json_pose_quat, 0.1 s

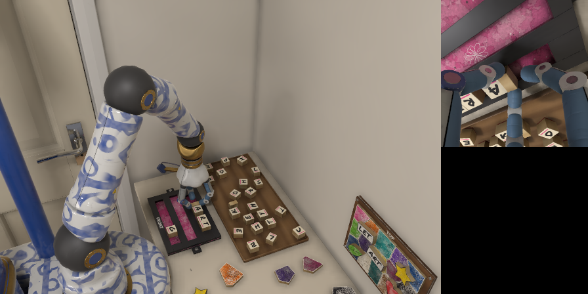R 342 261 34, -1 0 -100, 81 59 -1, 24, tips 0 -21 146, 14 9 144, -19 11 146. Camera 203 -620 934, 19 76 -62, 97 -25 -1
{"arm": {"position": [0.342, 0.261, 0.034], "rotation": [0.006, -0.453, -0.891, 0.002], "gripper": 0.024, "thumb": [0.000, -0.021, 0.146], "index": [0.014, 0.009, 0.144], "middle": [-0.019, 0.011, 0.146]}}

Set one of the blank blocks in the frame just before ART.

{"arm": {"position": [0.344, 0.252, 0.034], "rotation": [0.005, -0.454, -0.891, 0.002], "gripper": 0.009, "thumb": [0.000, -0.017, 0.144], "middle": [-0.016, 0.006, 0.144]}}
